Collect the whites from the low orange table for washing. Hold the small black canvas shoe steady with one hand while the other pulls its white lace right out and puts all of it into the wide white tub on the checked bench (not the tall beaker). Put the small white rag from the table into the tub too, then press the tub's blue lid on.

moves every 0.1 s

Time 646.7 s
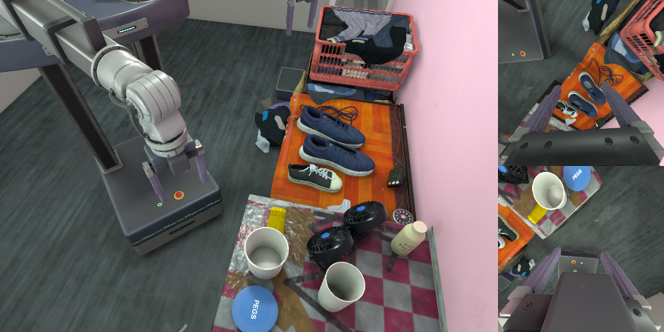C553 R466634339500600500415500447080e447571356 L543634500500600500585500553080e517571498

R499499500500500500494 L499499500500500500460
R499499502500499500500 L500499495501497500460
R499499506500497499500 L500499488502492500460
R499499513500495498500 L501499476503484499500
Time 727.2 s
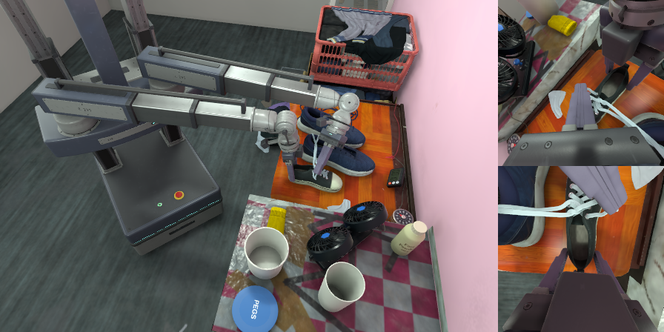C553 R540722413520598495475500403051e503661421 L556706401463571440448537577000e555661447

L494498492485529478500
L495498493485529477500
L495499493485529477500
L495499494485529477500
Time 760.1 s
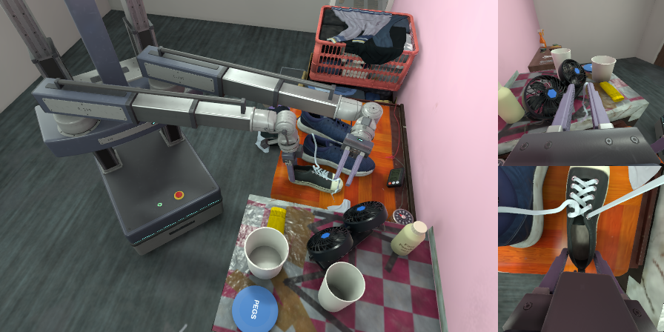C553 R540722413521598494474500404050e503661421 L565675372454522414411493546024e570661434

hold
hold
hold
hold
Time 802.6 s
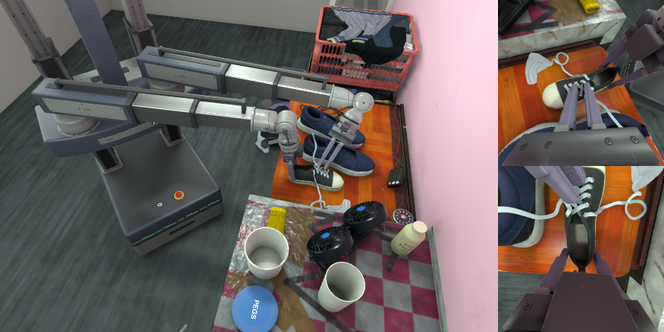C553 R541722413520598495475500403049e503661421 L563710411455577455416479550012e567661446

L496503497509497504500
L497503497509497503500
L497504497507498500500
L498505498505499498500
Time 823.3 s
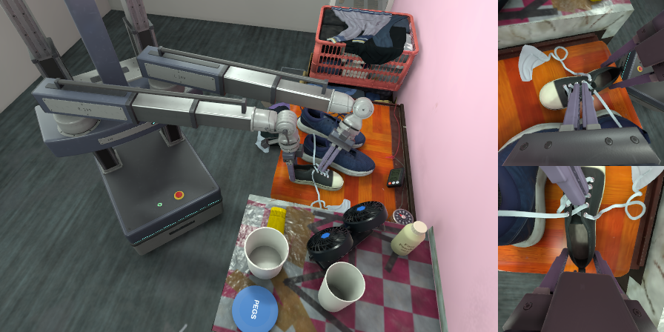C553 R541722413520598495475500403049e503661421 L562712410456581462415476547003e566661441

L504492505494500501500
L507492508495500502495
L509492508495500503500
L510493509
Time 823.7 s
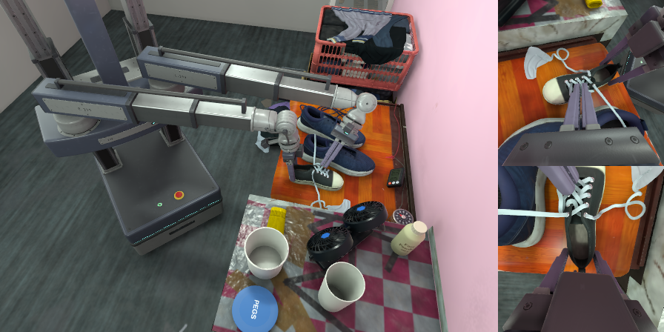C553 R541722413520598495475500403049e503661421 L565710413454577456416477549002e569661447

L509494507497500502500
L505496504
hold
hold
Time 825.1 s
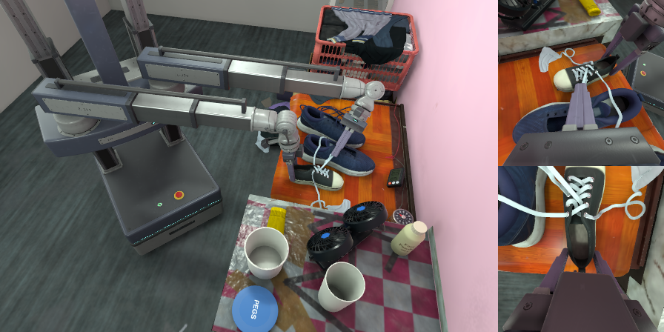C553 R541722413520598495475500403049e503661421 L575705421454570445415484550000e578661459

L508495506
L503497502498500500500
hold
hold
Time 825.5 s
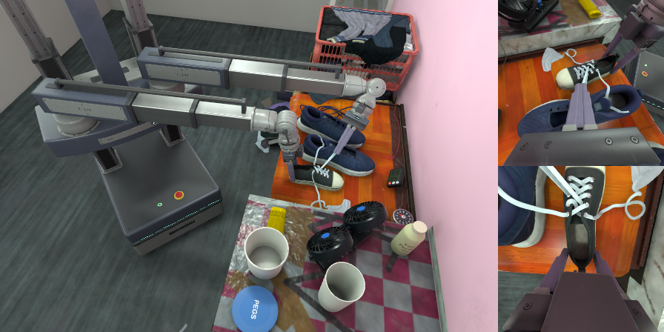C553 R541722413520598495475500403049e503661421 L576704422454569444415485551000e580661462

hold
hold
L499499499500500500512
hold
hold
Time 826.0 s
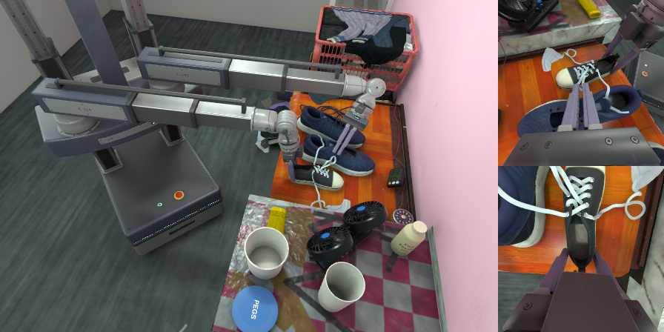C553 R541722413520598495475500403049e503661421 L576704422454569444415485551010e580661462

L500499500
hold
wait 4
L498497499499501501500
L497495498498502501510
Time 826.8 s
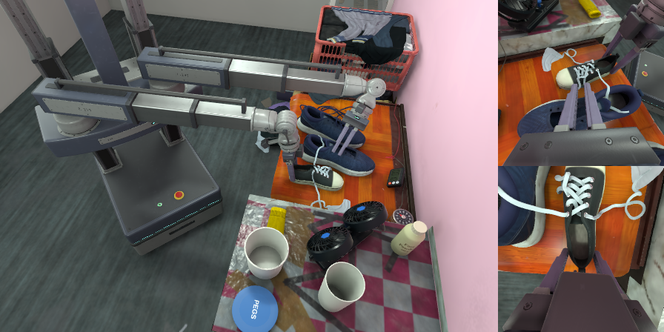C553 R541722413520598495475500403049e503661421 L576704422454569444415485551012e580661462

L491495493498504501500
L485497488499505501500
L478502482502505499500
L476506480504505497500
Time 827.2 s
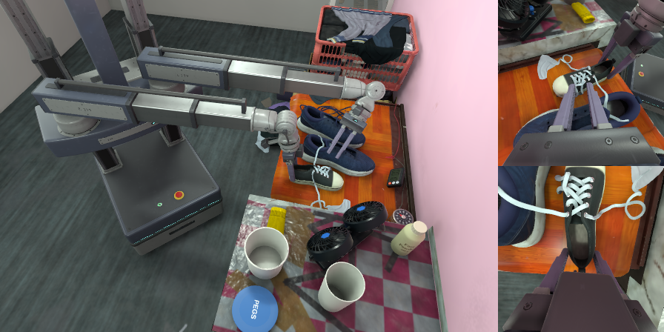C553 R541722413520598495475500403049e503661421 L571704418450568446418485556022e577661457

L478507482504504496500
L485504487
L493501494501501499500
L498500498
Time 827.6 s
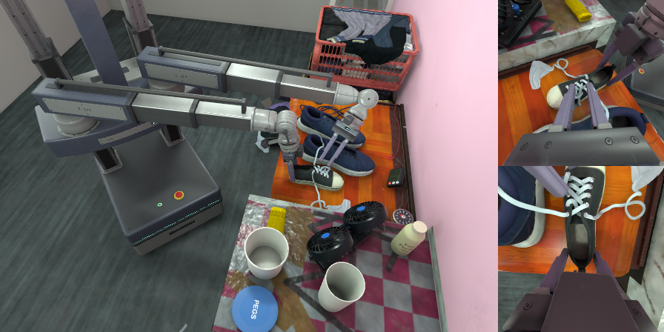C553 R541722413520598495475500403049e503661421 L564706412451571450420486558022e571661450

hold
hold
L499501499502499500490
L498503497504498500500
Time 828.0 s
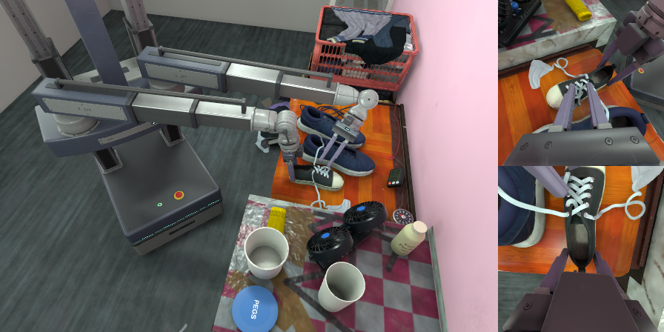C553 R541722413520598495475500403049e503661421 L565707412451572451420485558022e571661450

L497505496508497501500
L496507495510496502500
L496508495511496501500
L496508495511496500500
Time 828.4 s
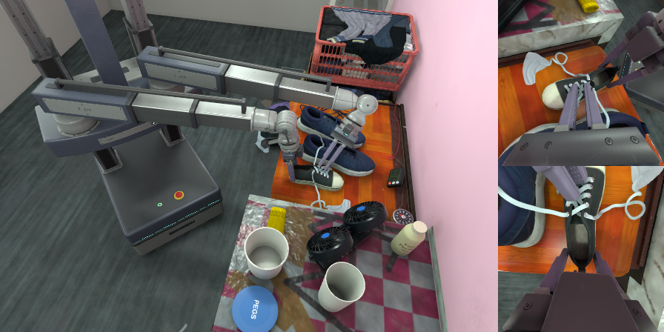C553 R541722413520598495475500403049e503661421 L563710411452577459417476551012e569661445

L497508496509497498500
L497507497506498497500
L497505499504500497500
L499503500502500497500
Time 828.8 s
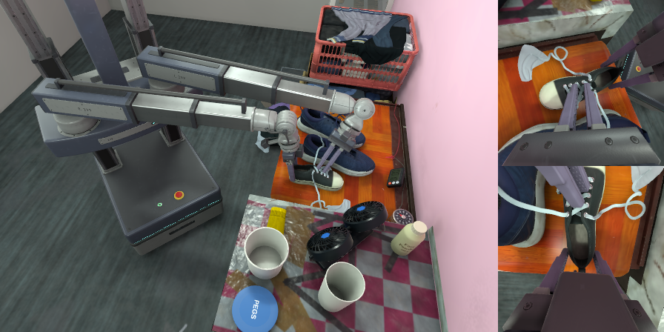C553 R541722413520598495475500403049e503661421 L562713410455582464416475547011e566661441

L499501499
hold
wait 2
L500499500500500500494
L500499500500500500494
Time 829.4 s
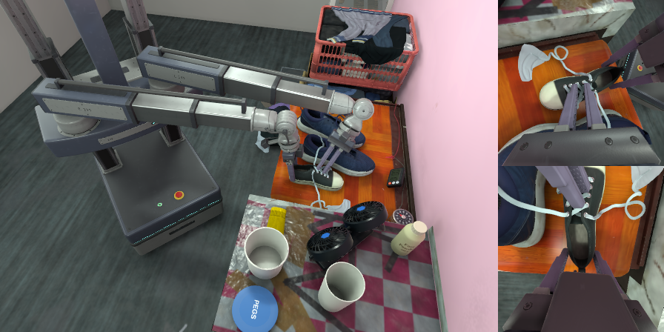C553 R541722413520598495475500403049e503661421 L562713410456583464415476547011e566661440

L499499500500500500494
hold
L500499500500500500495
hold
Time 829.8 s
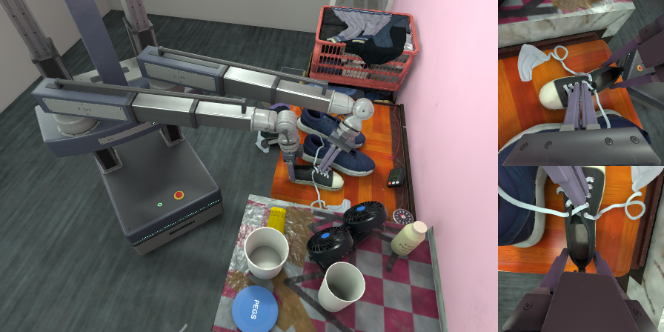C553 R541722413520598495475500403049e503661421 L562713410456583464415476547002e566661440

hold
hold
hold
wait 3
L500498500499500500500
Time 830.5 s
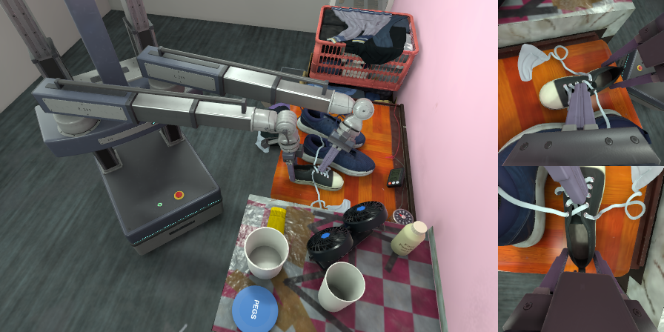C553 R541722413520598495475500403049e503661421 L562713410456583464415476547000e566661440

L500497501497499499500
L501495503494498499500
L502493504492498498500
L504492506492498499500
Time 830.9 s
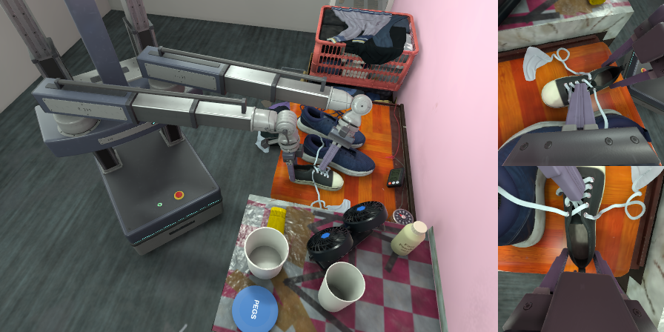C553 R541722413520598495475500403049e503661421 L563711411459580457414481547000e565661445

L506490508492498501500
L509489512493499503500
L512488514494500504500
L511489513495500504500
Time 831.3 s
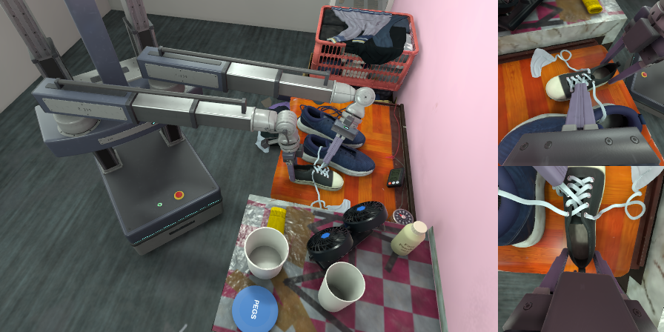C553 R541722413520598495475500403049e503661421 L567708416456574449414482548000e569661453

L509490510496500504500
hold
L502497502
hold
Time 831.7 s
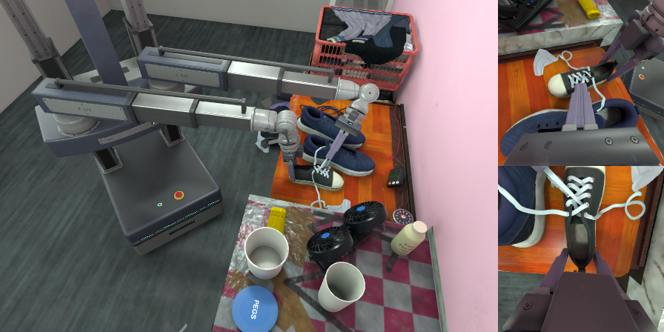C553 R541722413520598495475500403049e503661421 L569706418454571447415481548000e573661456

hold
hold
hold
hold
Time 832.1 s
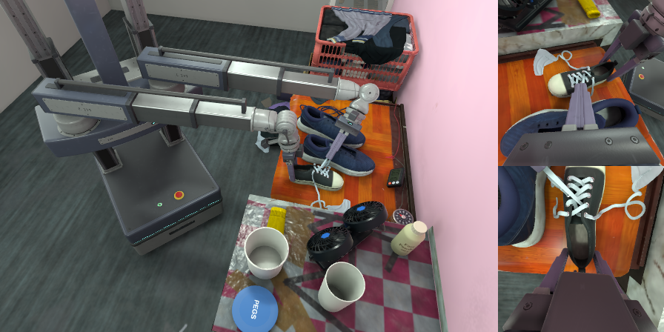C553 R541722413520598495475500403049e503661421 L569706418454571447415481548000e573661456

hold
hold
hold
hold
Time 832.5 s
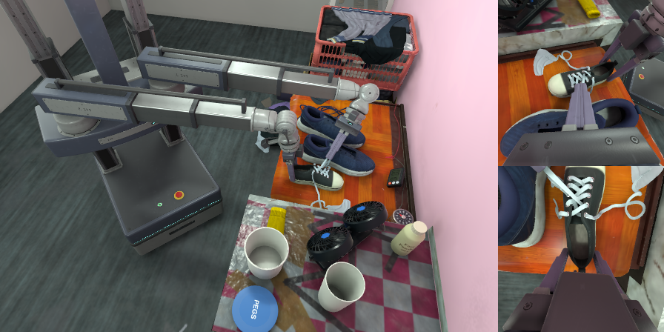C553 R541722413520598495475500403049e503661421 L569706418454571447415481548000e573661456

hold
hold
hold
hold
L501497502498500499500
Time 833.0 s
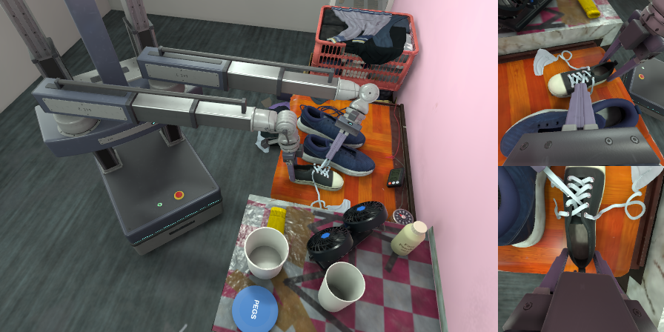C553 R541722413520598495475500403049e503661421 L569706418454571447415481548000e573661456

L503495504496500499500
L507492508493499498500
L510490511491499497500
L511490514491498496500
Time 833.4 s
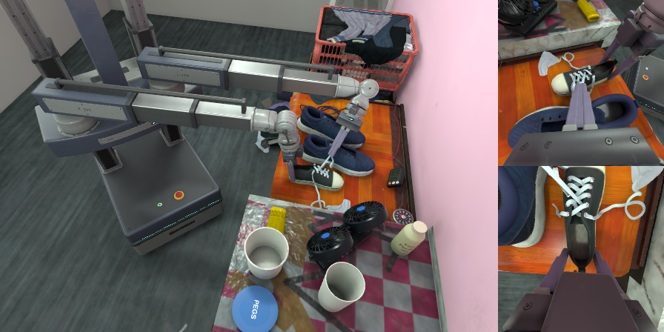C553 R541722413520598495475500403049e503661421 L571704421456568441414487549000e574661462

L511492513491498495500
L511494513492497493500
L511496513493497491500
L510497513495497491500
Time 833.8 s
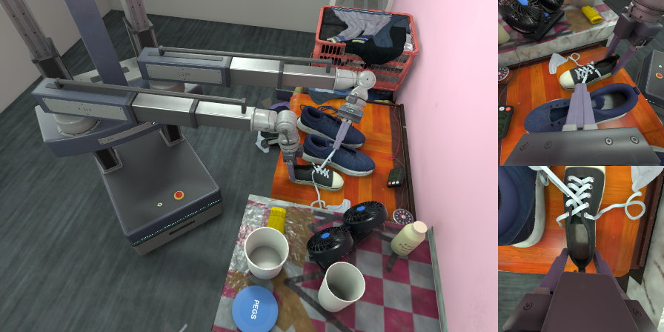C553 R541722413520598495475500403049e503661421 L576702426464564432412500547000e573661471

L510497512495497491500
L510497512495497491500
L510497513496497490500
L510498513496496490500
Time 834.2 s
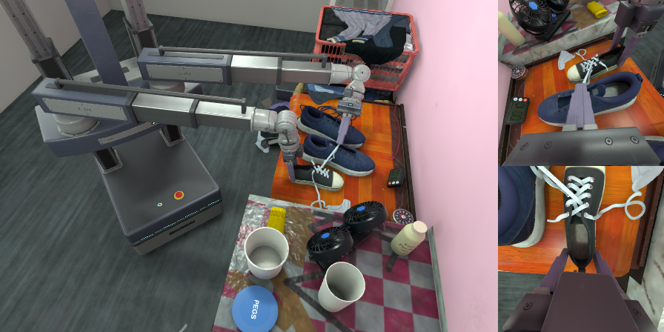C553 R541722413520598495475500403049e503661421 L580701431475563427411514543000e571661479

L510498512497496490500
L510497512497497490500
L510497511497497490500
L508497509498497492500
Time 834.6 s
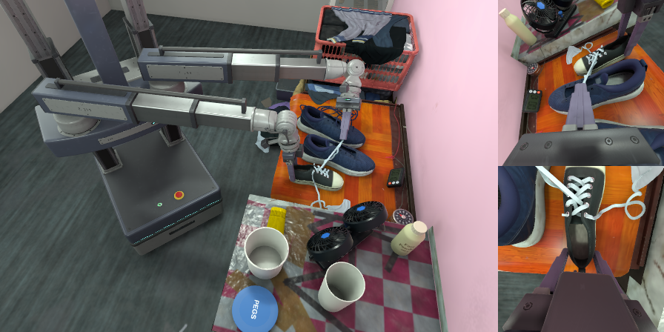C553 R541722413520598495475500403049e503661421 L584701436487563423412528538000e567661485

L505498507499498494500
L502498503
hold
hold
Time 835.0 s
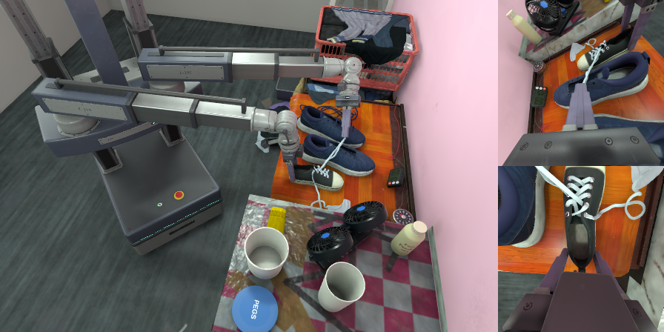C553 R541722413520598495475500403049e503661421 L586700438492562422413533536000e566661487

hold
hold
hold
hold
L499498499
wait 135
L498501497502500501500
L496503495503501502500
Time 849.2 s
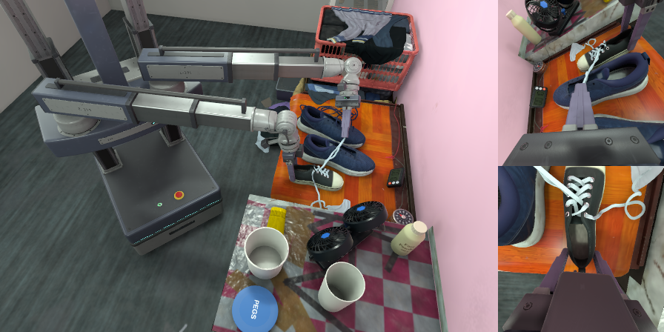C553 R540722413520598495475500403049e503661421 L586701437491563423412532536000e566661486

L495504494504501502500
L495504495504501502500
hold
hold
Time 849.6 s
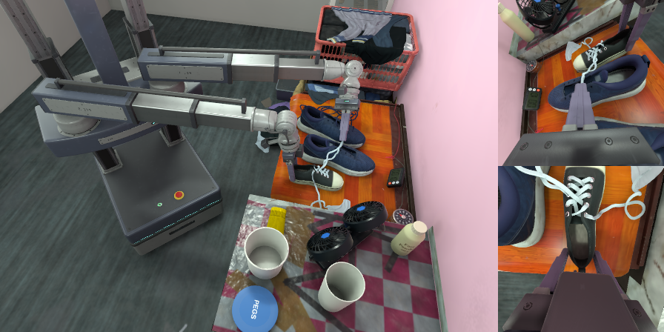C553 R540722413520598495475500403049e503661421 L584703435489566426412528539000e566661483

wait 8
L499499499500500500512
hold
hold
hold
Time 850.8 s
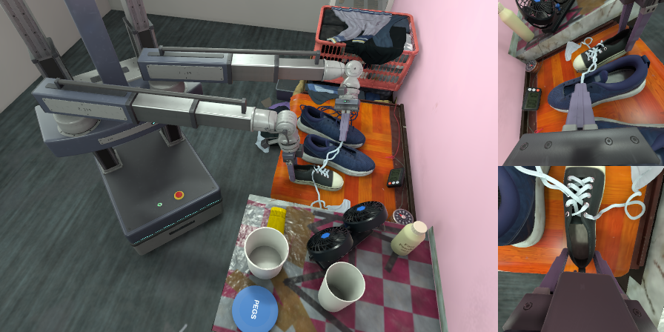C553 R540722413520598495475500403049e503661421 L584703435489566426412528539000e566661483

hold
hold
hold
hold
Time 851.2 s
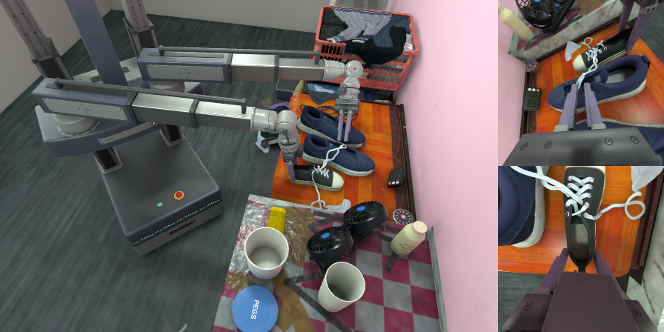C553 R540722413520598495475500403049e503661421 L584703435489566426412528539012e566661483

hold
hold
hold
L499494499497501501510
L496490497495502503500
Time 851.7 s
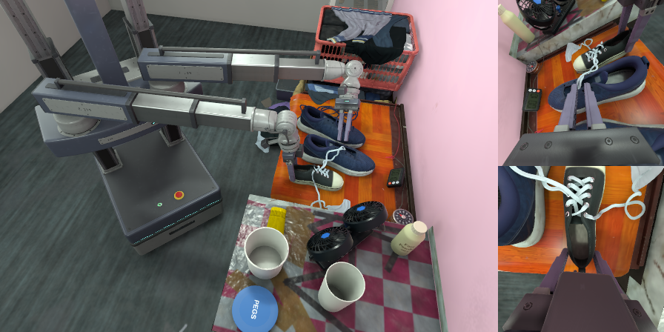C553 R540722413520598495475500403049e503661421 L584702435487564424412528539012e566661483

L489490489496504508500
L482493480500507513500
L475500469506510517500
L470506463513512518500
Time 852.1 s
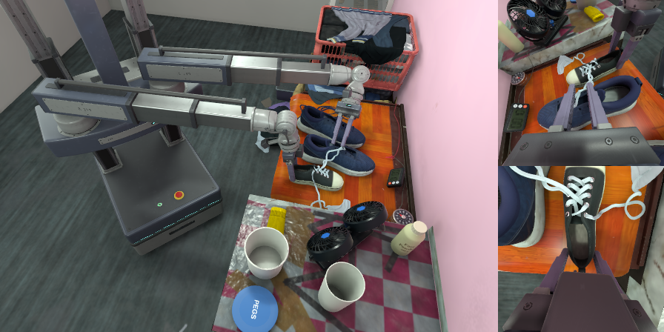C553 R540722413520598495475500403049e503661421 L576701426468563429413511548022e570661476

L468512461517511515500
L470513464518510510500
L477511473514507506500
L484507482510505503500
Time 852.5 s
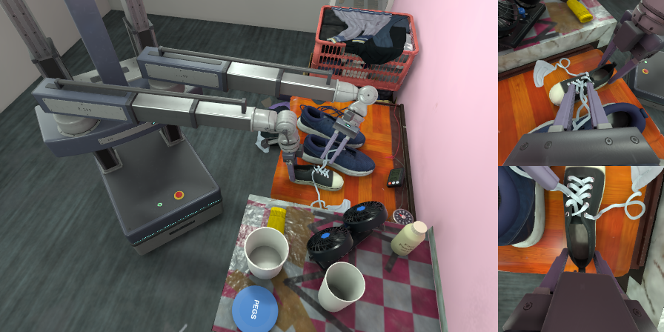C553 R540722413520598495475500403049e503661421 L566706414452571448419488558022e571661454

L492503492
hold
L500499500500500500500
hold
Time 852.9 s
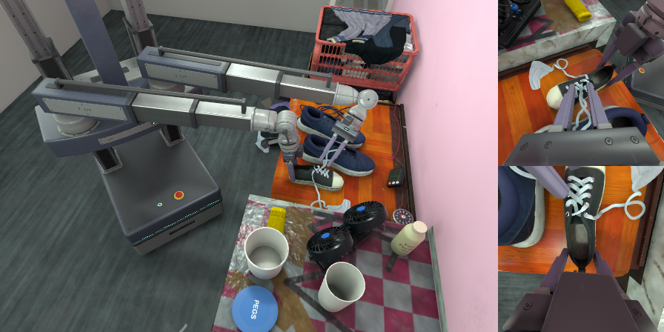C553 R540722413520598495475500403049e503661421 L564706412451572451420486559022e571661450

hold
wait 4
L499500500502499501490
L498502499504498501500
L497505496508497502500
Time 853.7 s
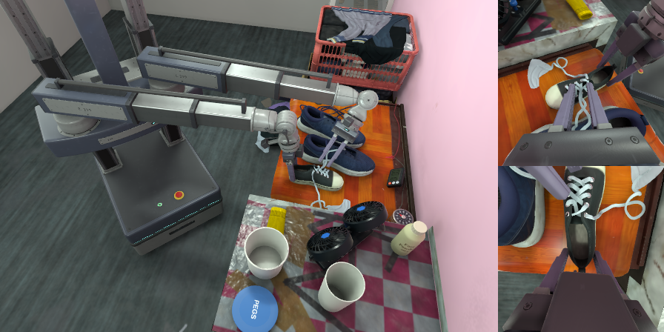C553 R540722413520598495475500403049e503661421 L564707412451573452419483557022e571661449

L495507495510496502500
L495508495511496501500
L495508496510496500500
L496508496508497498500
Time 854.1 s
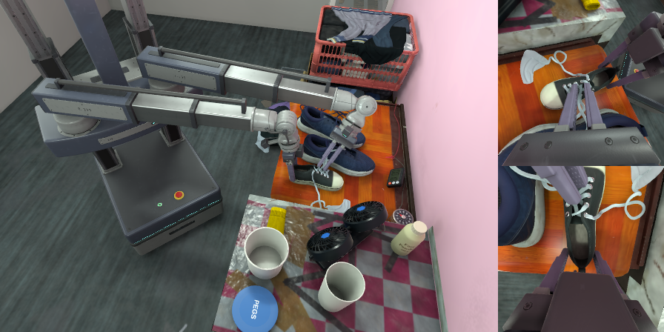C553 R540722413520598495475500403049e503661421 L562710410452579460417474549012e569661443

L497507497506498497500
L498505498504499497500
L499503499503500497500
L499501500
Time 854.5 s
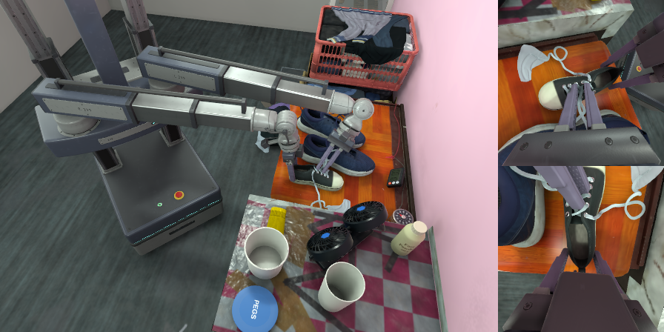C553 R540722413520598495475500403049e503661421 L562713410456582464415475547012e566661440

L499500500
hold
hold
hold
L499499500500500500494
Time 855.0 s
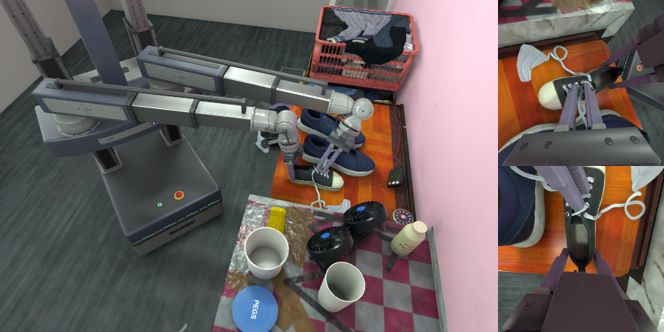C553 R540722413520598495475500403049e503661421 L562713410456583464415475547012e565661440

L499499500500500500494
L499499500500500500494
L499499500500500500495
hold
hold
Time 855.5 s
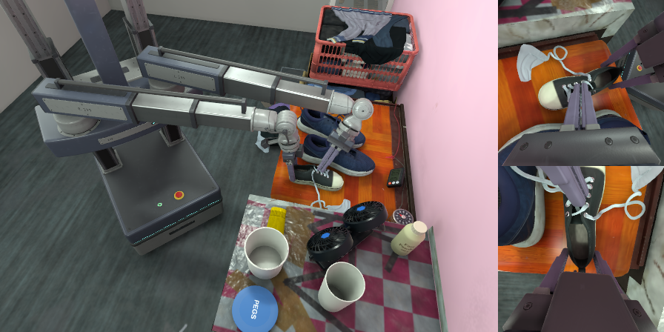C553 R540722413520598495475500403049e503661421 L562713410456583464415475547002e565661440

hold
hold
hold
hold
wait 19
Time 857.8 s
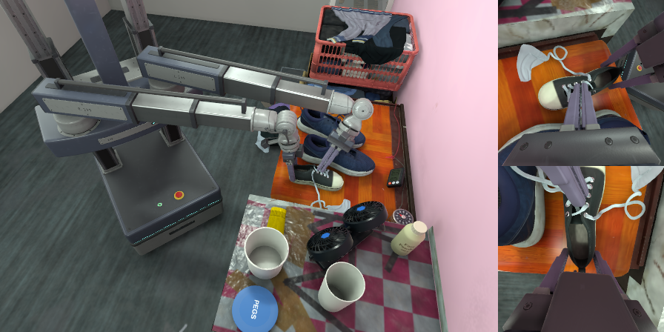C553 R540722413520598495475500403049e503661421 L562713410456583464415475547002e565661440

hold
hold
hold
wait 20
L500498501498499500500
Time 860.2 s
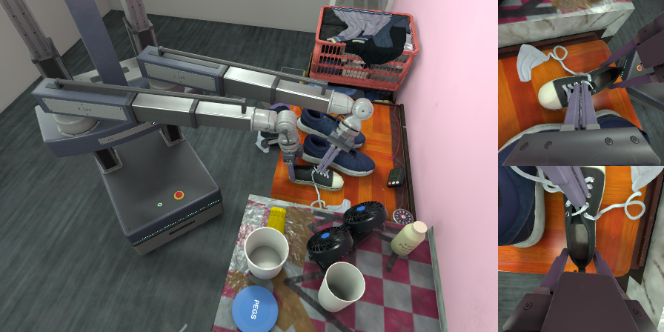C553 R540722413520598495475500403049e503661421 L562713410456583464415475547002e565661440

L500496501496499499500
L501495502494498498500
L502494503493498498500
L502493505492498498500
